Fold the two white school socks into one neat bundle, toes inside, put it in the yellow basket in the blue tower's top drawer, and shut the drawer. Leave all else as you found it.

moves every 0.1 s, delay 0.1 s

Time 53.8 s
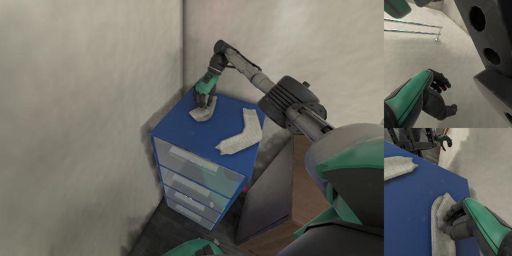C546 R521602386512599508424514436007t515536624i521558625m504558625r487559622l472561610e557550323 L439632245476531592507595470042t515482624i521425625m504424625r488424622l473422609e460574147 E475541

hold
hold
R500495503500505500500
R501489506500510500500t500497500i500503500m500503500r500503500l500502500
R503485509500517501500t500491500i500509500m500509500r500509500l500508500e511494500
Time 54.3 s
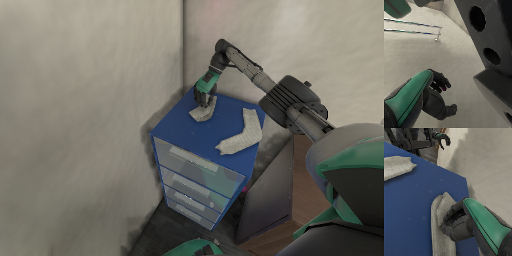C546 R521600387512599507420514442009t515535624i521559625m504559625r487559622l472562610e557550324 L439632245476531592507595470042t515482624i521425625m504424625r488424622l473422609e460574147 E475541

R503484511500523502500
R504488510500527503500l500506500
R503494509501529503500
R502498508501530503500
R502498507500530503500
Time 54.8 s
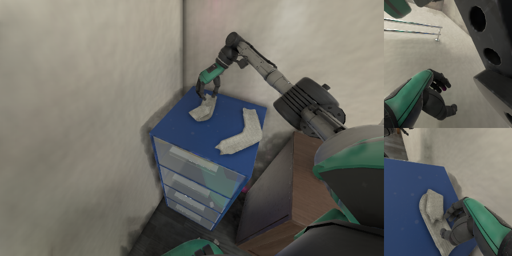C547 R523594392510599502401510487026t515527624i521567625m504567625r487568622l472570610e569552321 L439632245476531592507595470042t515482624i521425625m504424625r488424622l473422609e460574146 E475541

R502499507500530503500
R502499507501529502500
R503499506501529502500
R503499506501529503500e521501491
R502499507500530503500
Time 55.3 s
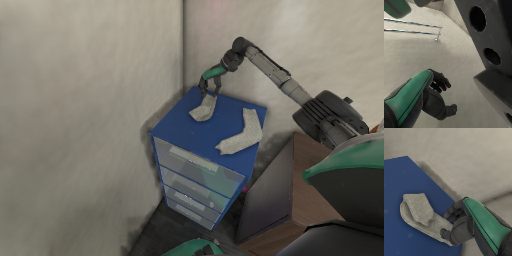C546 R524594396506600498409506541026t515527624i521567625m504567625r487568622l472570610e580555316 L439632245476531592507595470042t515482624i521425625m504424625r488424622l473422609e460574146 E475541

R502499507500530503500
R502499506500529503500
R502499506501529503500
R502499506501530502500
R502499506500530502500
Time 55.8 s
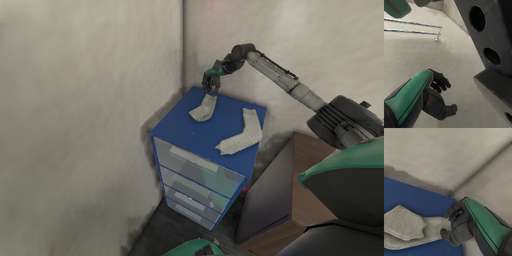C546 R524594399499600497444502583026t515527624i521567625m504567625r487568622l472570610e586555312 L438632245476531592507595470042t515482624i521425625m504424625r488424622l473422609e460574147 E475541

R502499506500529503500
R502499506500529503500
R502499506500530502500
R501499506500530502500
R501499505500528502500
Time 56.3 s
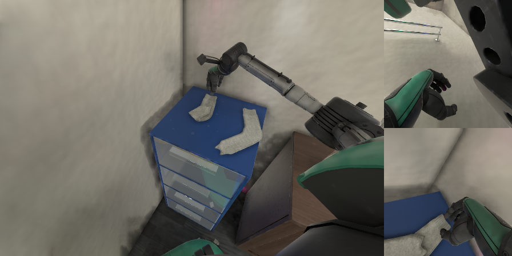C546 R525593403493600499496500600026t515527624i521567625m504567625r487568622l472570610e584557313 L438632245476531592507595470042t515482624i521425625m504424625r488424622l473422609e460574147 E475541

R501499505500526502500e488500506
R501499504500520501500
R500500503500513501500
R500500501500506500500
hold
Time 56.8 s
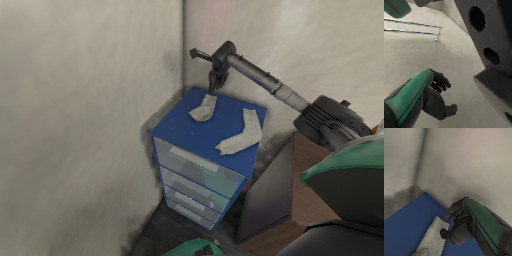C546 R526593405491600502528501596026t515527624i521567625m504567625r487568622l472570610e579557315 L439632245476531592507595470042t515482624i521425625m504424625r488424622l473422609e460574147 E475541

R500500500500500500500
hold
R500501499
R500508499
R500515499
R499517498
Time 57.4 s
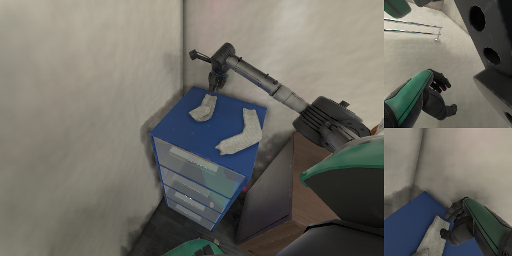C546 R526597404491600502528501596026t515527624i521567625m504567625r487568622l472570610e579558315 L439632245476531592507595470042t515482624i521425625m504424625r488424622l473422609e460574147 E475541

R499516498
R499512499
R500509500501500500500
R500506500
R500504500
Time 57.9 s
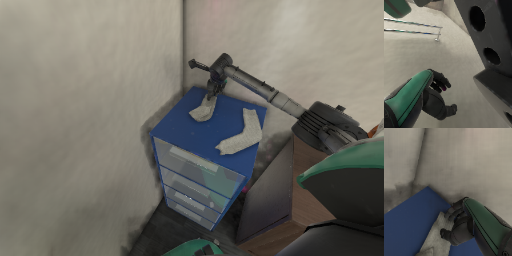C546 R526603404491600503528500596026t515527624i521567625m504567625r487568622l472570610e579560314 L439632245476531592507595470042t515482624i521425625m504424625r488424622l473422609e460574147 E475541

R500503500
R500503500
R500503500
R499503500
R499503500
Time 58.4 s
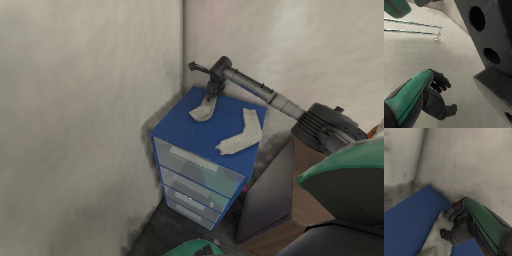C546 R525605404491600503528500596025t515527624i521567625m504567625r487568622l472570610e579561314 L438632245476531592507595470042t515482624i521425625m504424625r488424622l473422609e460574147 E475541

R500503500t500503500i500497500m500498500r500497500l500497500
R500504500t500505500i500495500m500496500r500495500l500495500
Ri500495500r500495500l500494500
Rt500504500i500495500m500496501r500494500l500494500
Rt500504500i500495500m500497501r500494500l500494500
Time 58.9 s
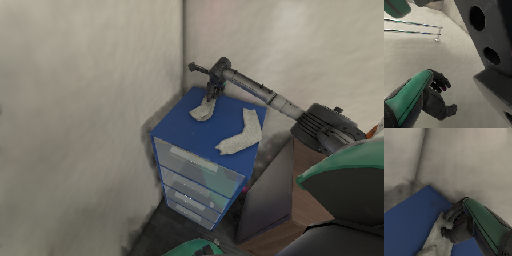C546 R525605404491600503528500596016t515531624i521561625m504562625r487562622l472564610e579561314 L439632245476531592507595470042t515482624i521425625m504424625r488424622l473422609e460574147 E475541

Rt500504500i500495500m500496501r500494500l501494500
Rt500504500i500495500m500496501r500494500l501493499
Rt500504500i500494500m500496501r500494500l500494499
Rt500504500i500494500m500496500r500494500l500494500
Rt500505500i500494499m500496500r500494500l500496500
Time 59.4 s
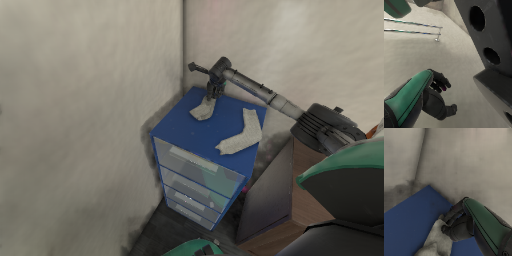C546 R525605404491600503528499596003t515536625i521553626m504554625r487552622l472554609e578561314 L439632245476531592507595470042t515482624i521425625m504424625r488424622l473422609e460574147 E475541

Rt500505500i500494499m500496501r500495499l500495500
Rt500506500i500495499m500496501
Rt500502499m500495500
Rt500507498m500499500
Rt501515495i499493497m500498498
Rt501522493i498490496m500497498
